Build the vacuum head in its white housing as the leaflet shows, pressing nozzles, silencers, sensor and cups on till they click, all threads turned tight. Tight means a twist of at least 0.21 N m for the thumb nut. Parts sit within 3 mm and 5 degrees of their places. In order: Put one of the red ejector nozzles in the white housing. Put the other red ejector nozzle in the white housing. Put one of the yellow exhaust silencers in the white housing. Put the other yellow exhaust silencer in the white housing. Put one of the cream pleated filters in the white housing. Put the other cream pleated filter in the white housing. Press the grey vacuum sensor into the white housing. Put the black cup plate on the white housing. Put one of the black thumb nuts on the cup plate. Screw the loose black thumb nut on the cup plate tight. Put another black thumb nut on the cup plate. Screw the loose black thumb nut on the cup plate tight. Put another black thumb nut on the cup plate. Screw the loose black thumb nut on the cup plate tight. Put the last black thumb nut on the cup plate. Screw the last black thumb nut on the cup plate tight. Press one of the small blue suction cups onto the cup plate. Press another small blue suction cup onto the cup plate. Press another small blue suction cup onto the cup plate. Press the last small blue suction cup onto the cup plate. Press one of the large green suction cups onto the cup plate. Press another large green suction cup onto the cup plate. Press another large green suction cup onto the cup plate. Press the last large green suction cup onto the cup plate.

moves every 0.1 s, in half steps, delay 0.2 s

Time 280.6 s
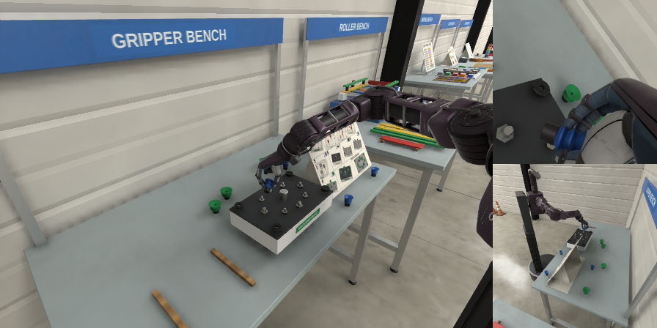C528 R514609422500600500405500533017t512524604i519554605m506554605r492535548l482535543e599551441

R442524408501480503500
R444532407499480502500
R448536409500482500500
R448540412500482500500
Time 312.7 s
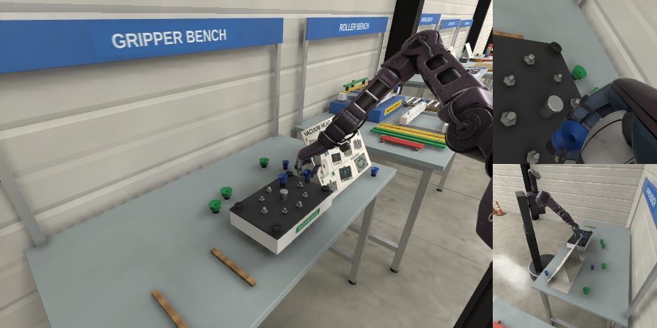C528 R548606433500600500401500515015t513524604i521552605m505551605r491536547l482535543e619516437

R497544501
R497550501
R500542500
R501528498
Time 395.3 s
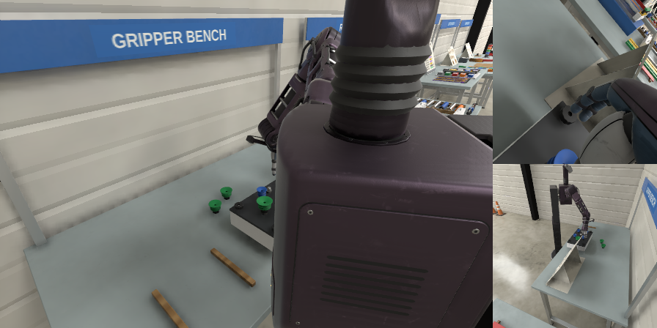C528 R525612455500600500549500587069t513498605i520580605m506580605r492534556l482533550e549512413

R417544525502460501500
R417544525502460501500
R417544525502460501500
R415544525501460502500
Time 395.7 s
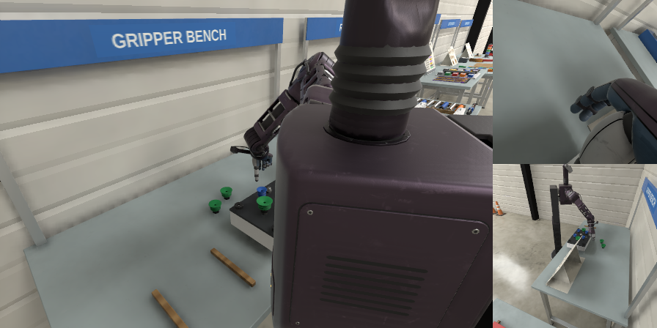C528 R508621460500600500522500598069t513498605i520580605m506580605r492534556l482533550e546526417

R415544525501460502500
R415544525502460501500
R419542524502462501500
R430536521502466501500
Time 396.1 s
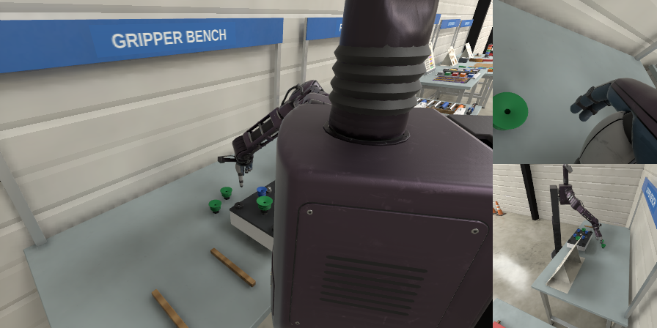C528 R491630466500600500494500600069t513498605i520580605m506580605r492534556l482533550e541542418

R446526515501474502500
R467514508501484502500
hold
hold
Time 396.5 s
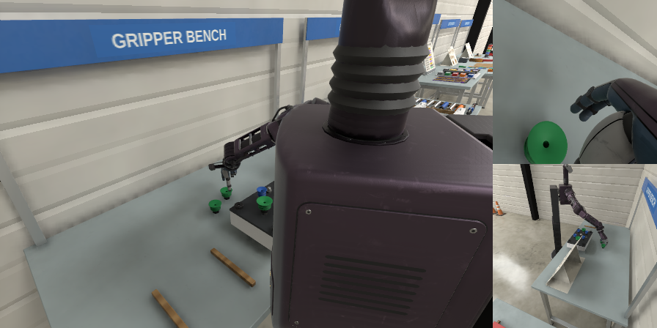C528 R478637470500600500473500596069t513498605i520580605m506580605r492534556l482533550e534556416

hold
hold
hold
R501522498t500504500i500495500m500495500
R501542498
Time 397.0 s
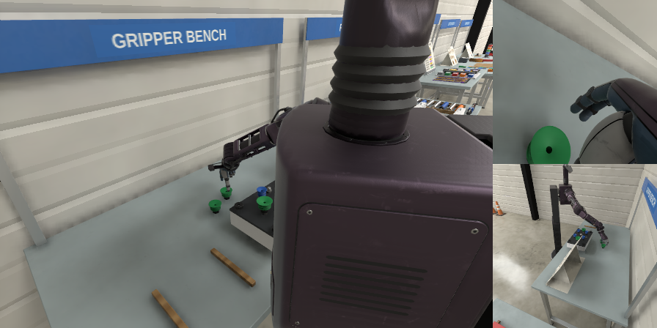C528 R477637470500600500471500596069t513498605i520580605m506580605r492534556l482533550e532558416

R501550498t500504500m500495500
R498542499t500504500i500495500m500495500
R501530498t500504500i500495500m500495500
R501516498t500504500i500495500m500495500
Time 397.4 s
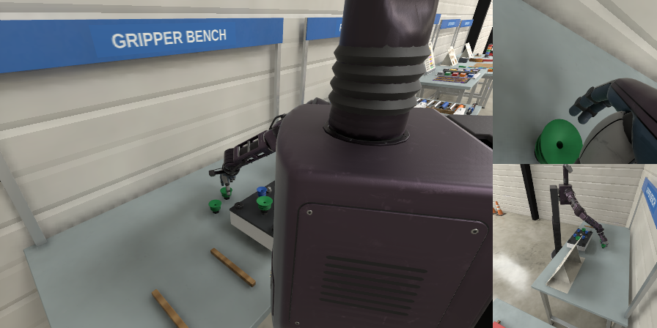C528 R477644471499600500471500596061t513502605i520575605m505575605r492534556l482533550e530563414

Rt500504500i500495500m500495500
Rt500504500i500495500m500495500
Rt500504500i500495500m500495500
Rt500504500i500495500m500495500
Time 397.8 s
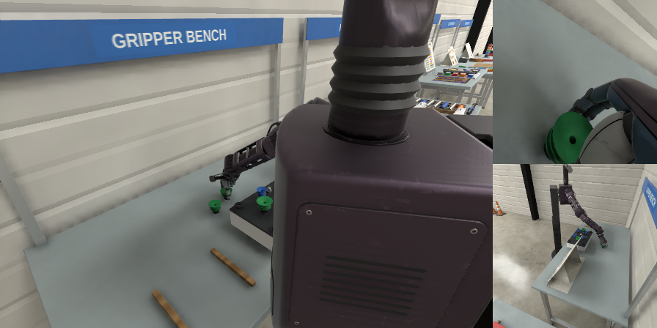C528 R477648471499600500471500596049t513507605i520569605m505569605r492534556l482533550e528566412

Rt500504500i500495500m500495500
Rt500504500i500495500m500495500
Rt500504500i500495500m500495500
Rt500500499i500495500m500494500
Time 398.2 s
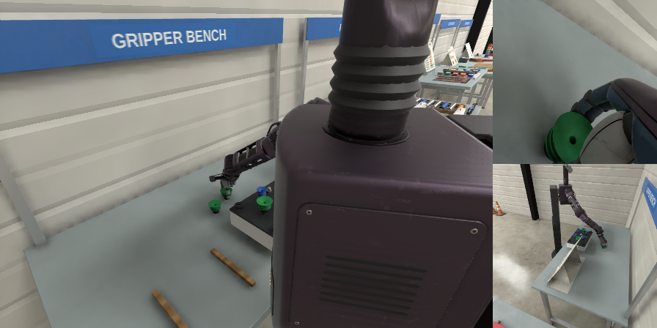C528 R477648471499600500471500596040t513511605i520564605m505563605r492534556l482533550e528566412

Rt500505499i500498499m500498499r500500499
Rt501513498i499496499m500496498r500500498l501500498
Rt501520497i499494498m500494497r500500497
Rt501519497i499492498m499493497
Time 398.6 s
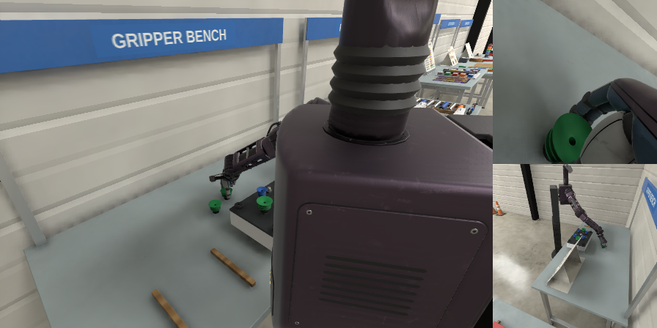C528 R477648471500600500471500596036t513511604i520560606m505559606r492534556l482533550e528566413

R501498496t501518497i499490498m499490497r500500498l501500498
R502498494i499489498r500500498
Rr500500498l500500498
Ri499491498r500500498l500500498
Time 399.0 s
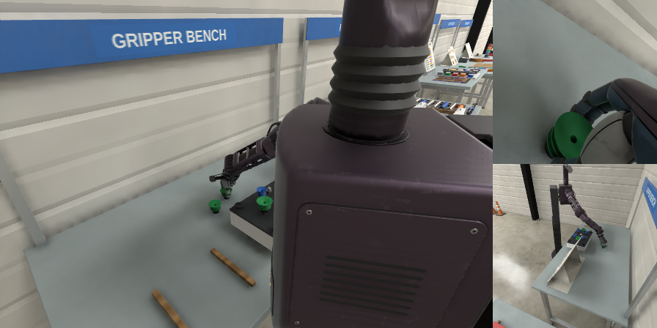C528 R477648471499600500471500596031t513516604i520560605m505559605r492534553l483533548e528566413

hold
Rt501517496r500500498l500500498
hold
R503486497
R506464493t501515497r500501498l500501499
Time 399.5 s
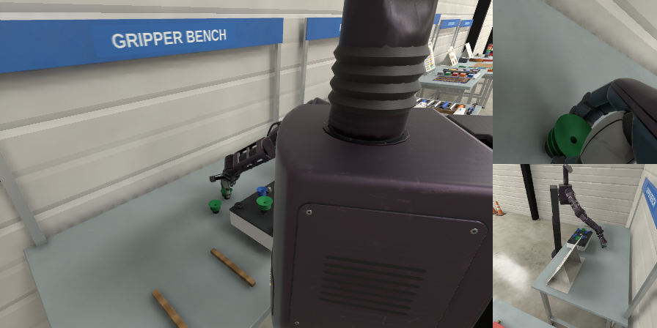C528 R477648470500600500471500596028t513517604i520558605m505557605r492533550l482533545e528566413

R521442485
R541430470500498500500
R559426458498496499500
R567430450498494499500
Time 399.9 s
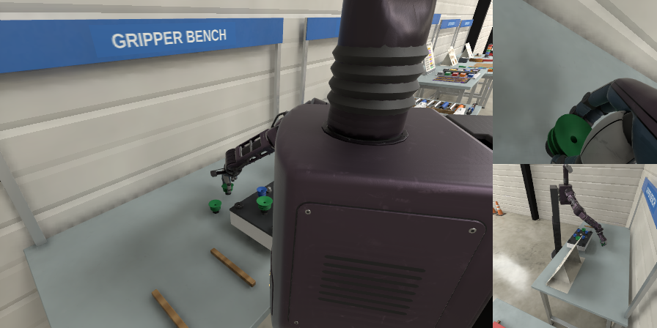C528 R480640469499600501471499596027t513518604i520557605m505557605r492534548l482534544e533560415

R570434446
R573438445498496499500t500514497r500501499l500501499
R573440445498496499500
R573440445499496498500e530404479
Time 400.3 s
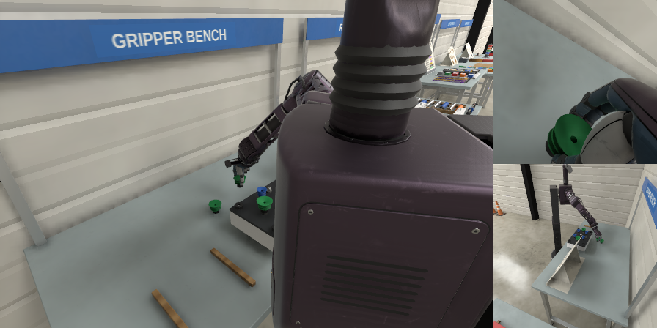C528 R495624458499600501468499595027t513518604i520557605m505557605r492534548l482534543e544530418

R574440447499496498500e541416472
R576442448498496499500r499501500e562432463
R569450450498496499500e575452458
R557460459e571470461
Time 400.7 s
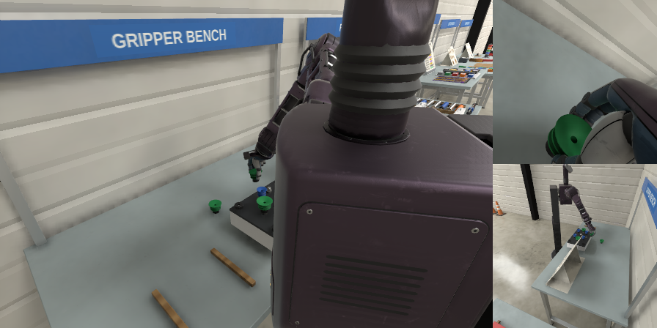C528 R508614449500600501465499594026t513518604i520557605m505557605r492535547l482535543e549515414

R536474472498498499500e551482470
R516488486
hold
hold
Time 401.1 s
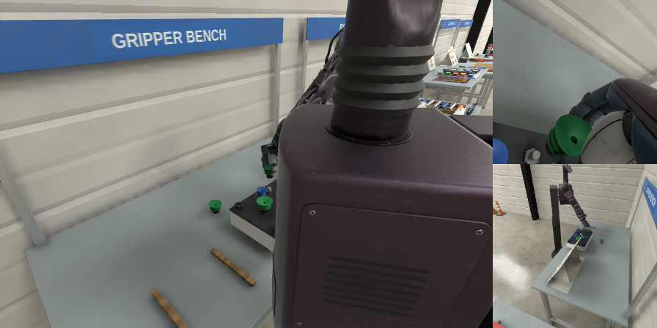C528 R519606441499600501464499593026t513518604i520557605m505557605r491536547l482535543e563508406

hold
hold
R498498499
hold
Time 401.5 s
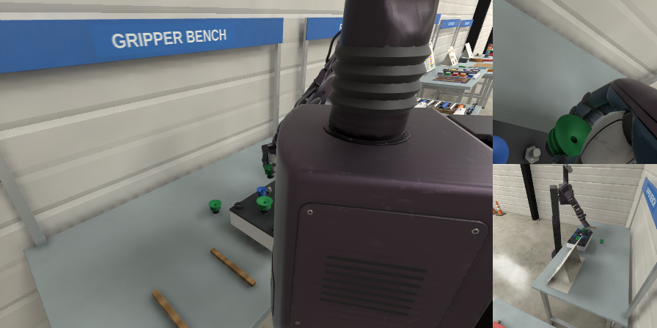C528 R519606441500600500464500593026t513518604i520557605m505557605r491536547l482535543e564507406

R496500499
hold
hold
hold
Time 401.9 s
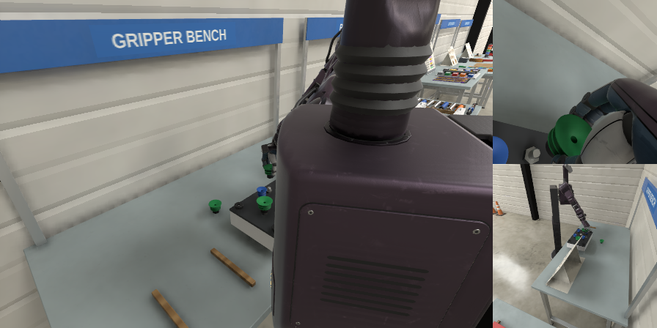C528 R519606442500600500464500593026t513518604i520557605m505557605r491536547l482535543e564507406

R498510499500512500500t499514496e500516506
R496522501500524500500e501532513
R496528501500530500500e495538517
R496528501501530498500
R496532499501520498500
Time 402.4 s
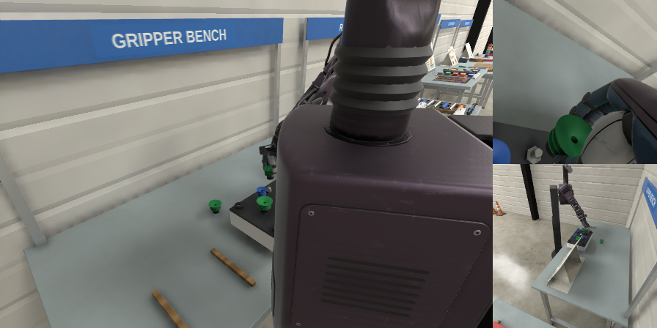C528 R518609442500600500471500596026t511518604i520557605m505557605r491536547l482535543e564511407

R497534497
R499528498t502515497
R499518498
R499512498
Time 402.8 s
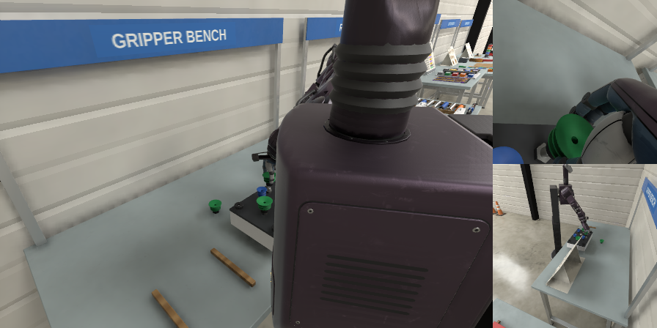C528 R518615442500600500485500599027t511517604i520557605m505557605r491536547l482535543e561517410

R499510498
R499508498
R499504498
hold
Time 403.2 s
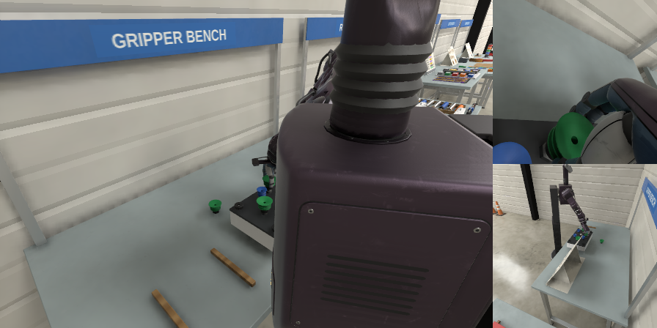C528 R518619442500600500485500599030t512516604i520558605m504559605r491536547l482535543e560519411

hold
R499500498t501514498i499493499m501493498
Rt500505499i499497499m500497499
Rt500499500i499500500m500501500
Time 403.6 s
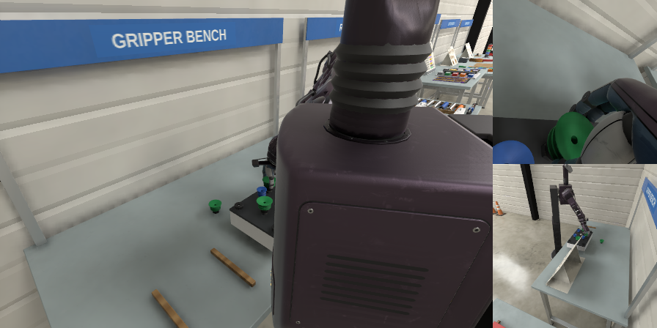C528 R518619442500600500485500599033t512515604i521560605m504560605r491536547l482535543e560520412

R499498498t500497500i500502500m500502500
Rt500496500i500504500m500504500
R501494498t501487499i500516499m500516499r500500501l500500502
R501490498t501488500r500498505l500499503
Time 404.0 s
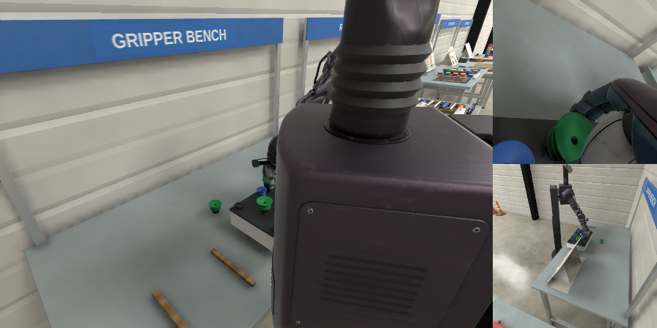C528 R518619442500600500485500599038t512512604i520562606m504562606r491536547l482535543e559520412

R501484496t501494500i499510500m501510500r500499504l501498505
R499480496m501502500l500499503
R499476498r501499503
R499476498i500499500l500500501
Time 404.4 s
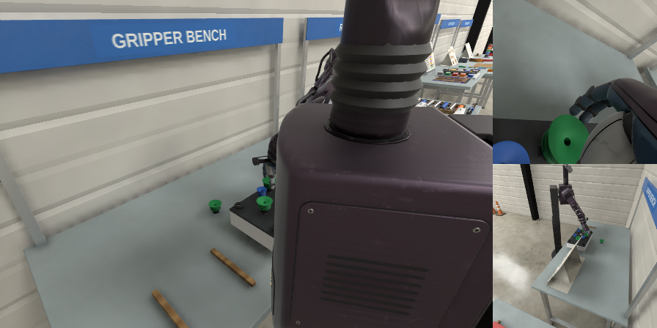C528 R518617442500600500485500599063t512502604i520577605m505577605r491534551l482533546e560519411

R499478498r500499503
R499486498r500500502l501499503
hold
hold
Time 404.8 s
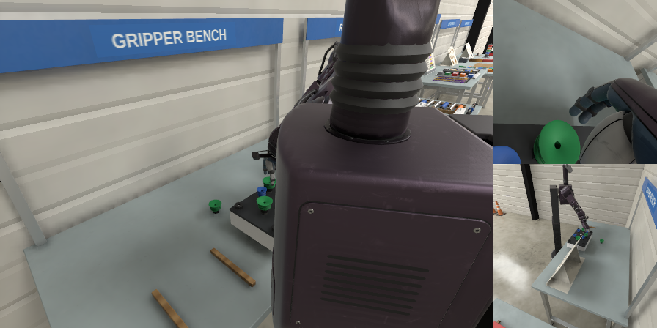C528 R518612442500600500485500599061t513503604i520576605m505576605r492533554l482533548e562515409

hold
Rt500513500i500488500m500488500
hold
Rt500512500i500488500m500488500
Rt500510500i500490500m500489500
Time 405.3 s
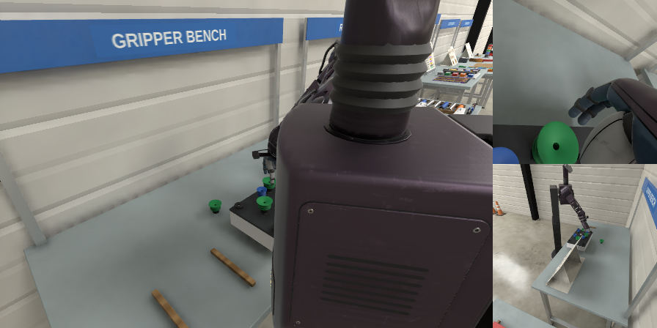C528 R518612442500600500485500599050t513508605i520570605m505570605r492534555l482532550e562515409

Rt500508500i500495500m500495500
Rt500502500i500495500m500495500
Rt500503500
Rt501508498i500494499m500494498l500501499
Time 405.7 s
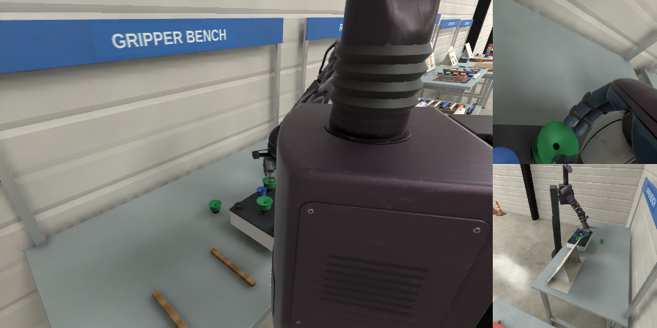C528 R518612442500600500485500599026t513520605i520559605m505559605r492534555l482532550e562515409

Rt500502500i500499500m500499500l500501500
hold
R498502499l500500501
R499510502
R499514502
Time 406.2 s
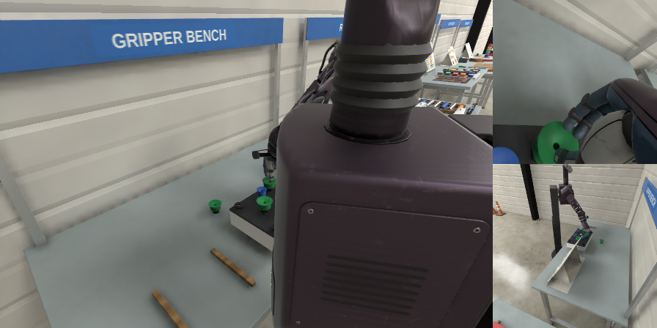C528 R518612442500600500485500599020t513524604i520556605m505556605r492534555l482533550e562515409

R498516499
R499518498
R499526498i500501500
R498528499
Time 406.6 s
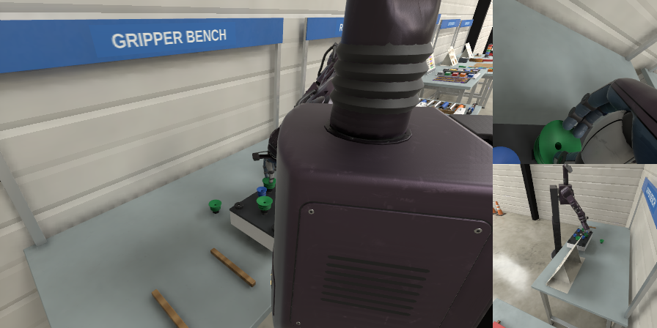C528 R518614442500600500485500599022t512522604i520556605m505556605r492534555l482533550e561516410

R498526499498500499500
R498518499
R498506499
R498496499t501506499i500497499m500497499r500500499l500500499
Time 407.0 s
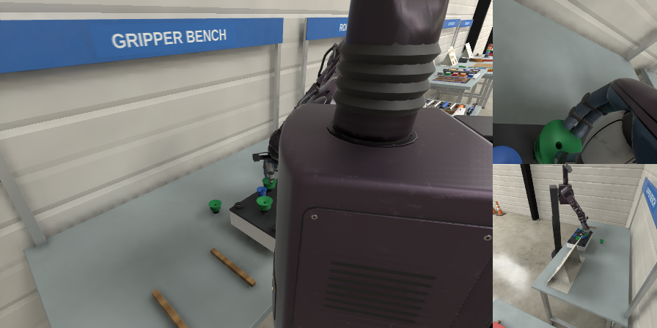C528 R518614442499600501485499599022t512522604i520556605m505557605r492534555l482533550e561517410

R499486498t501512497i499495499m500494498r500500498l500500498
R497480497t501513497i499494499l501500498
Rt499495501i500503501m500503501r500500501l500500501
Rl500500501
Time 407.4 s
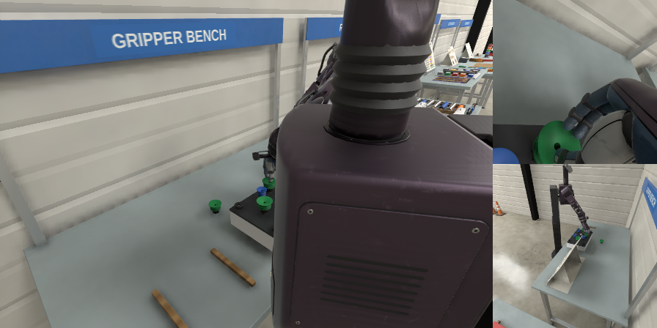C528 R518613442500600499485500599015t513527603i520554604m505554604r492534554l482533549e562515410

R499500498i501505501
Rt500496501
Rt500497500i500502500m500502500
R485486500t500486500i500514500m500514500
